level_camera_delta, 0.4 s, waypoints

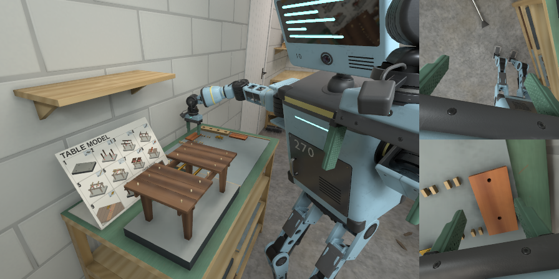R -96 567 1308, 1 100 0, -84 1 54, 70. L 219 181 247, 0 100 0, -39 0 92, 110. Base. Camera 621, 1 43 90, 100 -1 0

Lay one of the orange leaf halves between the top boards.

R496506512500495500500 L500500500 B500500500
